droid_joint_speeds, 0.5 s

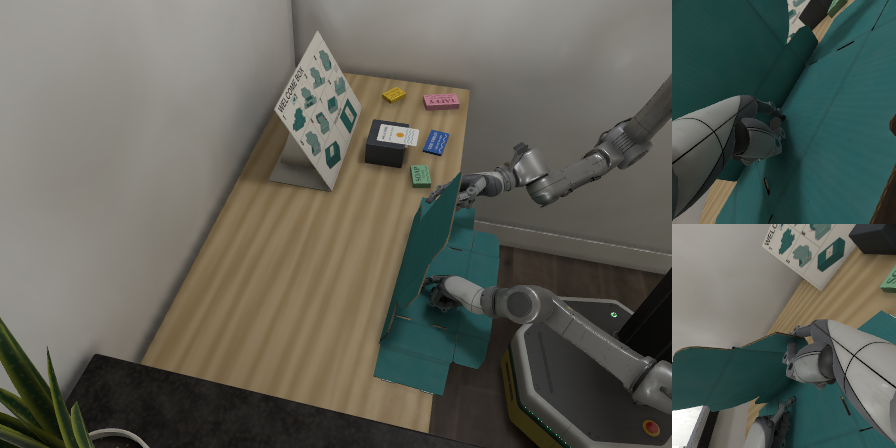R joints 2 15 -36 105 -15 -21 132, 592 -31 923, 43 90 -2, 86 -42 -29, 0, tips 27 85 102, 30 116 132, 6 44 70, -11 41 63. L joints 18 36 -50 97 -1 -33 27, 626 156 776, 40 2 -91, -70 65 -29, 0, tips 27 -85 102, 31 -117 132, 5 -44 70, -11 -40 63. Torso joints 784. Base. Camera 818 811 1806, 5 -66 -75, -100 -7 0

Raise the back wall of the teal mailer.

[0.61, 0.50, -0.14, -0.24, 1.06, 0.00, 0.31, 1.00, 0.000, 0.000, 0.000, 0.001, 0.003, 0.000, 0.000, 0.000, 0.000, 0.000, 0.000, 0.000, -0.01, 0.00, 0.00, 0.01, -0.01, -0.01, 0.00, 1.00, 0.000, 0.000, 0.000, -0.002, -0.003, 0.000, 0.000, 0.000, 0.000, 0.000, 0.000, 0.000, 0.000, 0.000, 0.000, 0.000]
